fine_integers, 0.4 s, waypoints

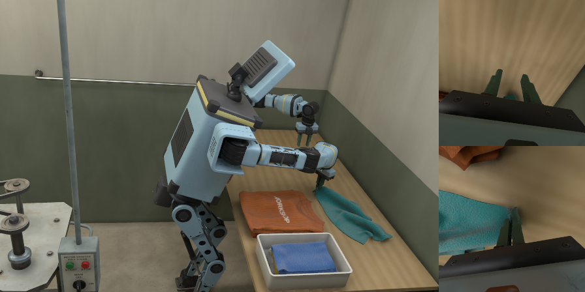R 586 -29 857, -1 0 -100, -45 89 0, 5. L 558 196 985, 1 0 -100, 100 -2 1, 41. Base. Camera -374 -1624 1981, 22 85 -47, 98 -19 11
58643,-2926,85669,7273,-30454,-2,453,55787,19585,98529,22335,21970,40,4053,0,0,0

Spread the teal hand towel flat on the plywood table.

58634,-2865,85678,7279,-30456,17,221,55779,19651,98512,22331,21966,32,4053,-291,6623,11
